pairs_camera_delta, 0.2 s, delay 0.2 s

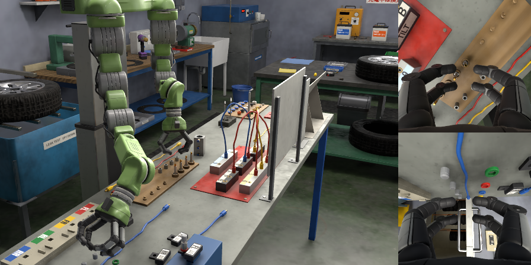R -280 310 1085, -42 80 -42, 85 19 -49, 27, tips 18 -22 130, 18 21 131, -18 22 130, -18 -22 130. L -93 85 1624, 4 99 10, -98 5 -17, 27, tips 18 22 131, 18 -22 130, -18 -21 130, -18 22 131. Base. Camera 720, 1 -94 -34

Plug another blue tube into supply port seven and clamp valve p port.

R: position x=-3 y=+7 z=-4 rotation rx=+0.3 ry=+0.1 rz=-0.1 grip=+1 index index_x=+0 index_y=+0 index_z=+0 middle middle_x=+0 middle_y=+0 middle_z=+0 ring ring_x=+0 ring_y=+0 ring_z=+0 | L: position x=-3 y=+3 z=-5 rotation rx=+0.3 ry=+0.1 rz=-0.2 thumb thumb_x=+0 thumb_y=+0 thumb_z=+0 index index_x=+0 index_y=+0 index_z=+0 middle middle_x=+0 middle_y=-1 middle_z=+0 ring ring_x=+0 ring_y=-1 ring_z=+0 | base forward=-1 left=-88 turn_left=+0.1
